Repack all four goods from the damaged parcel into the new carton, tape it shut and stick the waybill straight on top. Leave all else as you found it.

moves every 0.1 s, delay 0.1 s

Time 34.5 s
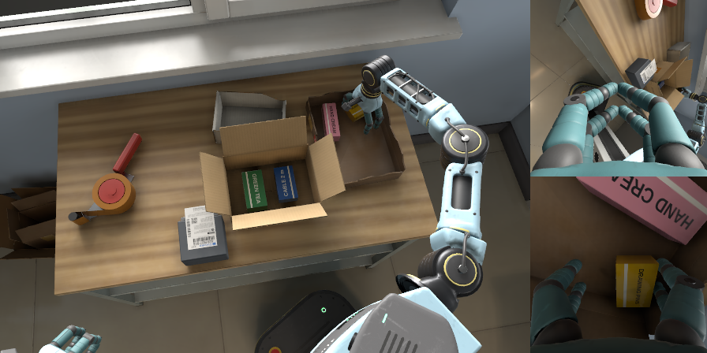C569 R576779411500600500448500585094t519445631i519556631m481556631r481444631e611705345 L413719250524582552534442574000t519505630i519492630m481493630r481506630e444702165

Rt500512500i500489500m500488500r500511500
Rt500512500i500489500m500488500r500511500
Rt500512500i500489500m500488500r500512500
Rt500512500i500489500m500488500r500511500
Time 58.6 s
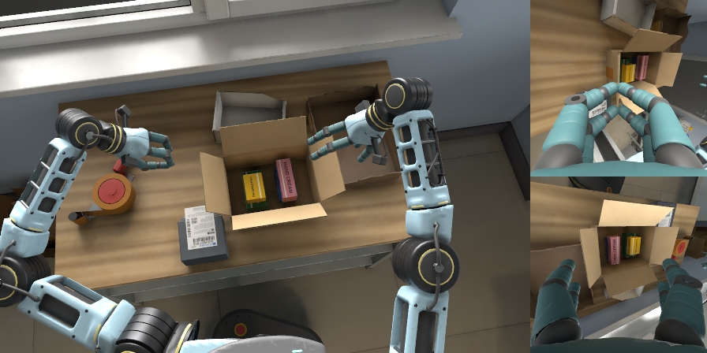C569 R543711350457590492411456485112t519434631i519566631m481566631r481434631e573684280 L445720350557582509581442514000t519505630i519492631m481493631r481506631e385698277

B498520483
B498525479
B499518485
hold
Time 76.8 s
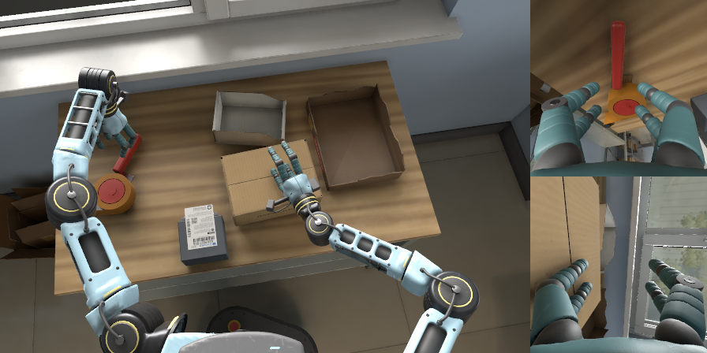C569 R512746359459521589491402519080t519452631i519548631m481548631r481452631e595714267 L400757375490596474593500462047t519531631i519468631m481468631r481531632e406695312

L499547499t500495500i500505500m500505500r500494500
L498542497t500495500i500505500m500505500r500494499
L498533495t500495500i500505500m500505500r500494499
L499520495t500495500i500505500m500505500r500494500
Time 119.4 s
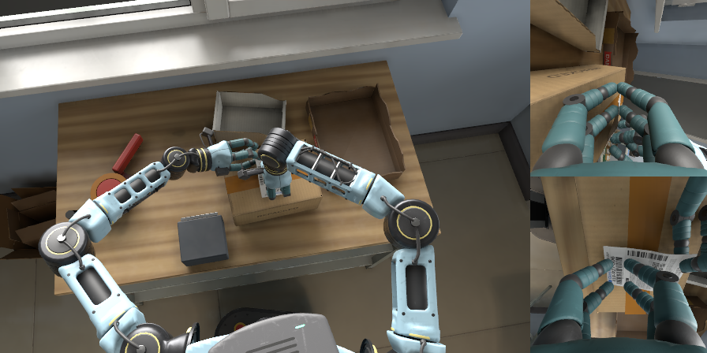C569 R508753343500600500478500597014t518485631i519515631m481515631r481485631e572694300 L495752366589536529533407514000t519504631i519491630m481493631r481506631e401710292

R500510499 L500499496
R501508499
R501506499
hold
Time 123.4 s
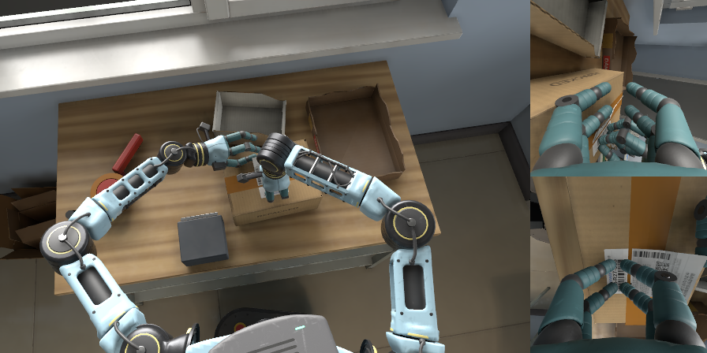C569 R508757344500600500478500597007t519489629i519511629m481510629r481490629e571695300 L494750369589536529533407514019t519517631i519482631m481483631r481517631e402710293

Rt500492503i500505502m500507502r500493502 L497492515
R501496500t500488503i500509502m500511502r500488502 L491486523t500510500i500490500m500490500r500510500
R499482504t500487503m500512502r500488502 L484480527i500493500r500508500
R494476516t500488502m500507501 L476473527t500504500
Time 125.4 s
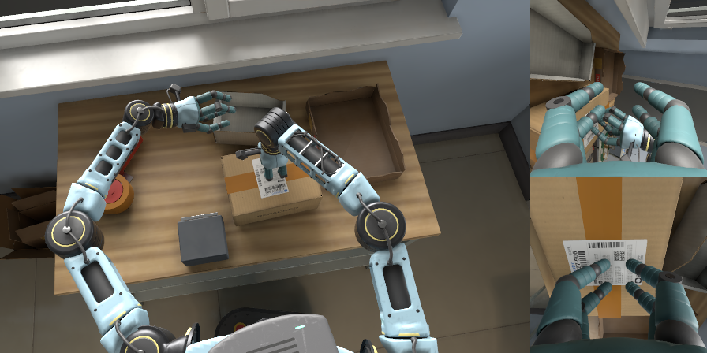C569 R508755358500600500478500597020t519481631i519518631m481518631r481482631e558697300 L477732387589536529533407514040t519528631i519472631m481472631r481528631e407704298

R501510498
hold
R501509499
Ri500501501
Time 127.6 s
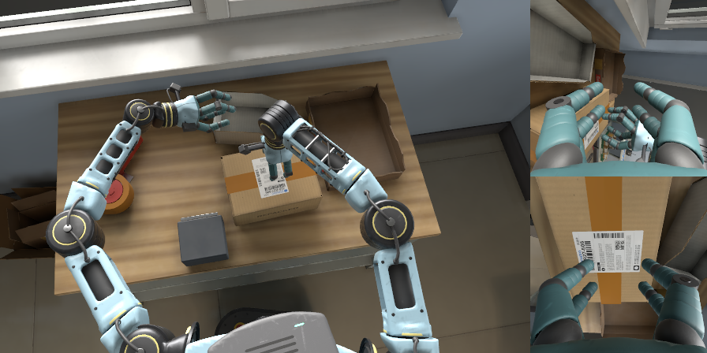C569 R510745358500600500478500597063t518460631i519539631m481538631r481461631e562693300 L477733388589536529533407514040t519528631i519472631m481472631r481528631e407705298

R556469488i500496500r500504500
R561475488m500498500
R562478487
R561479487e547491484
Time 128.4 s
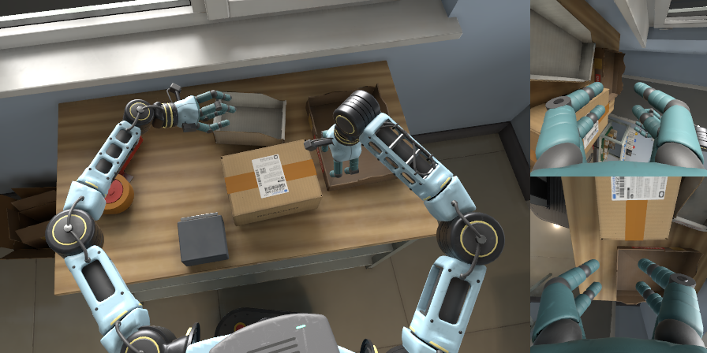C569 R547726350499600501478499597051t518467631i519533631m481533631r481467631e595683291 L477732387589536529533407514040t519528631i519472631m481472631r481528631e407703298

hold
hold
hold
hold
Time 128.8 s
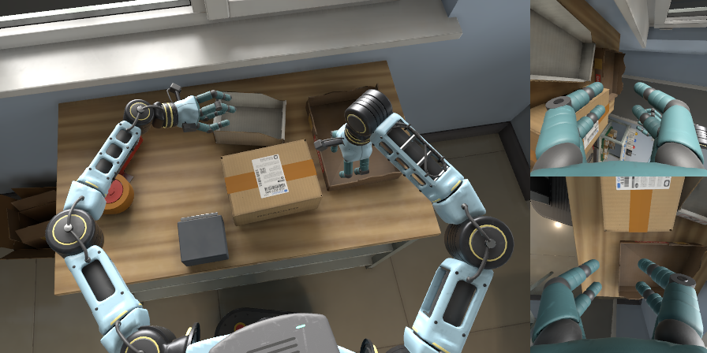C569 R550725350500600500478500597051t518467631i519533631m481533631r481467631e598683290 L477733387589536529533407514040t519528631i519472631m481472631r481528631e407703298

hold
hold
R500500499
hold
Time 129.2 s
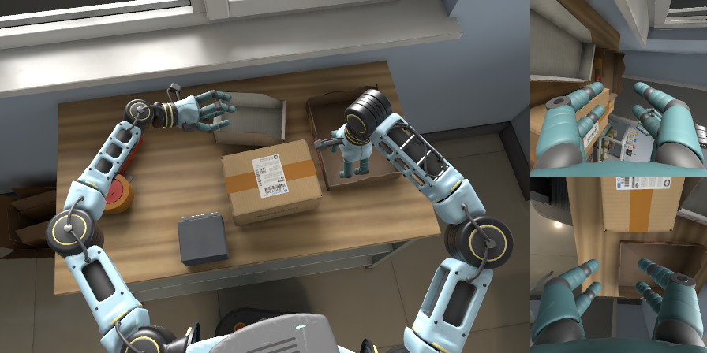C569 R550725350500600500478500597051t518467631i519533631m481533631r481467631e597683290 L477733387589536529533407514040t519528631i519472631m481472631r481528631e407703298

hold
hold
hold
hold
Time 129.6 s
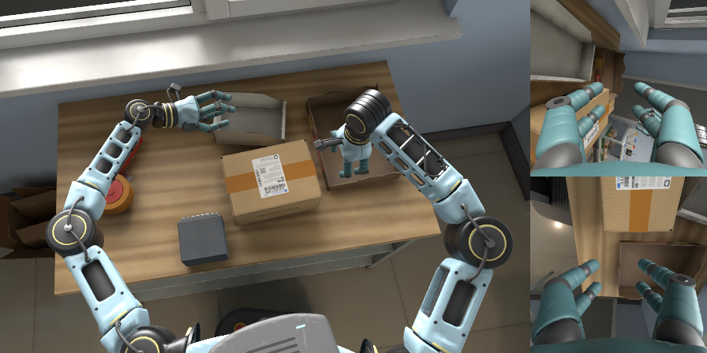C569 R550725350500600500478500597051t518467631i519533631m481533631r481467631e597683290 L477733387589536529533407514040t519528631i519472631m481472631r481528631e407703298

done
